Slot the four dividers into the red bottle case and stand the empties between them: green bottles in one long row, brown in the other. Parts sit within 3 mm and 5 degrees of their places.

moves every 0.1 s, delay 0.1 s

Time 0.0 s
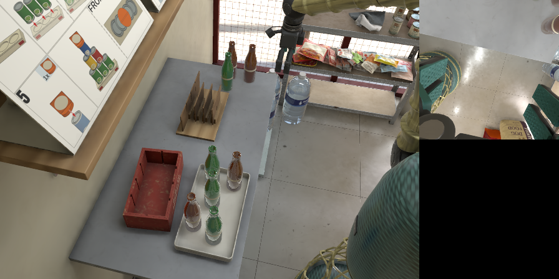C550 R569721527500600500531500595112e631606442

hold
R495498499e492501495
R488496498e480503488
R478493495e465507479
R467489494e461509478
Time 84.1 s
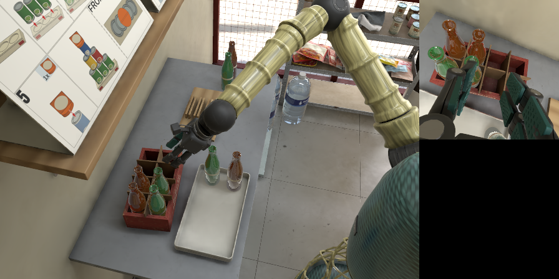C550 R476728429441581509515500599046e595655508

R544505522e535502525
R540504521500502499503e533503522
R533503518500502499500e528503518
R524503512e520503513
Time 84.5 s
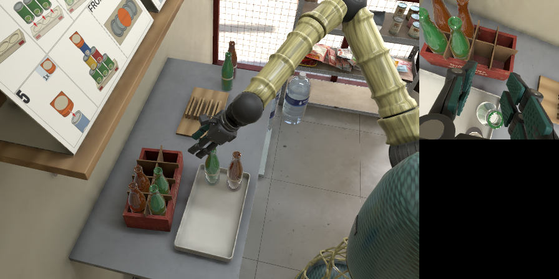C550 R494730438442581510518501598049e609656518

R515502507501501499500e513502508
R507501504
R502500501
hold
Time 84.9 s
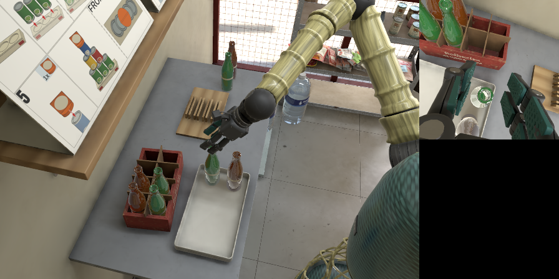C550 R500730442442581512519500598049e613657521

hold
R500508500
R500516501
R500519501
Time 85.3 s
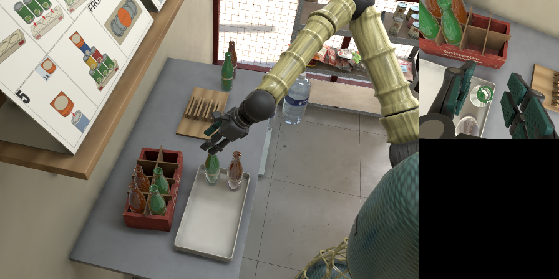C550 R500734442443581512519500598049e612657521

R500517501
R500512500
R500508499500500500460
R500505499500500500460e497505502
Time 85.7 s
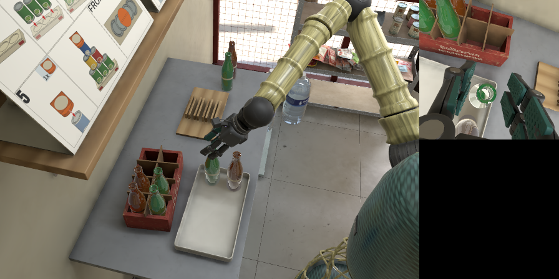C550 R500740442443581512520500598048e610659521

R500503499500500500460e498504503
R500502500500500500469
hold
hold
hold
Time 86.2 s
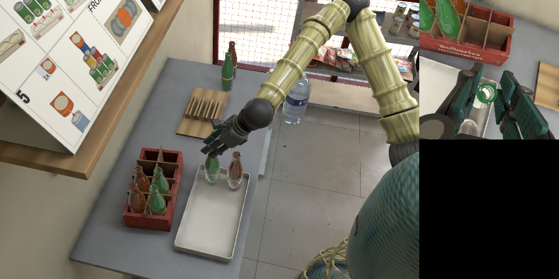C550 R500740442442581512520500598027e610660522

hold
R500492500
R499481499
R496466498e509489497
R492455498e508488495
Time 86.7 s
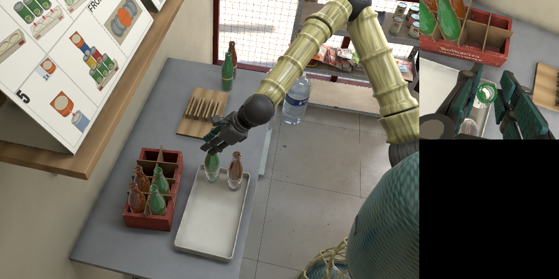C550 R499733442443581512519500598027e612657520

R482454496e500487490
R471460494e490488485
R464464493500499501500e483490482
R461468492e479492482
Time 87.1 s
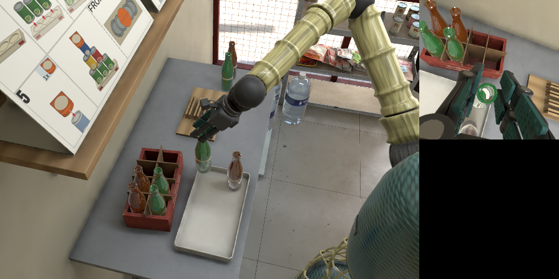C550 R488715440443582511519500598027e608652514

R457477492500499501500e473496480
R453489491500499501500e468500479
R455499491500499501500e469504481
R462503492500499501500e472505483
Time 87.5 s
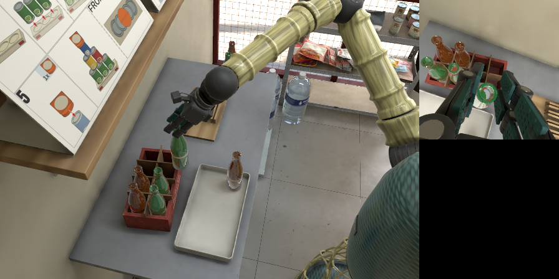C550 R468709436443582510518500598027e595652506

R473503495e480505488
R483502497
R493501498
hold
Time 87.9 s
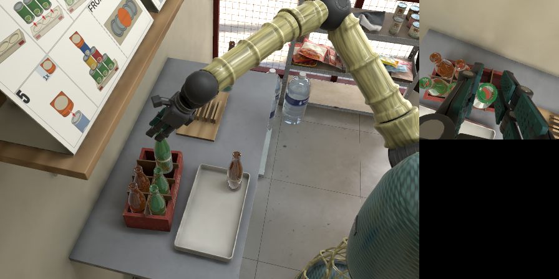C550 R460710435443581510517500599027e589653501

hold
hold
R500504500
R500509500
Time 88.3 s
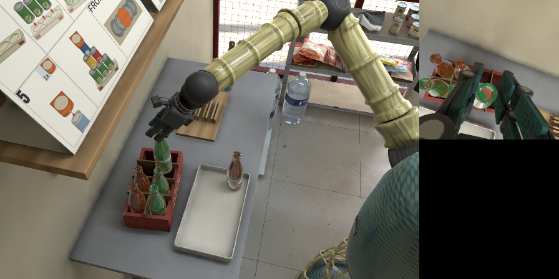C550 R460711435442581510517500599027e588653502

R500511500
R501512500
R501517500e496507504
R500524499
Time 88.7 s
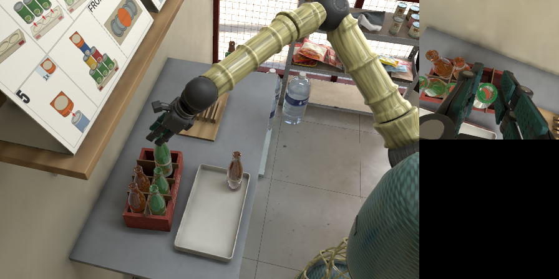C550 R460717435442581510517500599027e587655502

R500532499
R501535499e493511503
R501532499e492512504
R501527500e493510503
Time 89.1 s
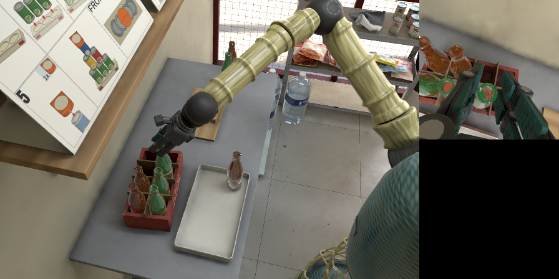C550 R460732435442581510517500599027e584660504

R501519500e495506501
R501512499
hold
R500501500500499500515
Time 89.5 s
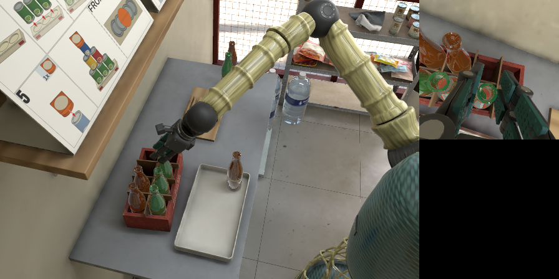C550 R460738435442581510517500599027e582661504

R500499500
R500498500500500500500
hold
hold
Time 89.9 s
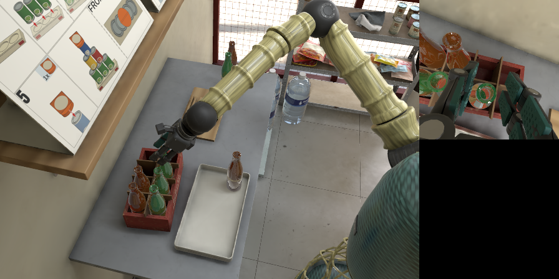C550 R460738435442581510516500599042e583661504

hold
R501490500
R503481500
R509476499
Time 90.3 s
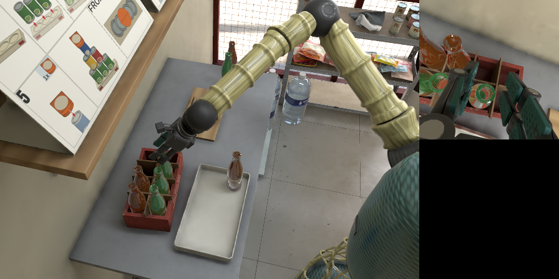C550 R460734435442581510516500599042e584659504

R517478500500500500503e515492506
R530486501e522493512
R542495501500501500505e527492515
R549500500e530493516
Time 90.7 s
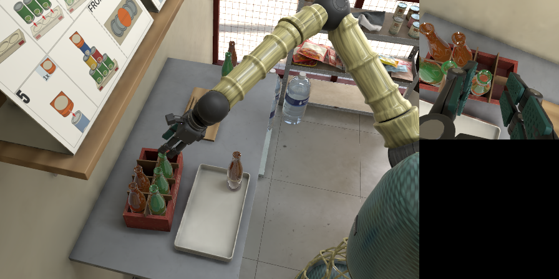C550 R473728435442581510517500599048e594656508

R551502500e531494517
R551504501e531496516
R551504501e531497515
R550503501500501499500e530498515
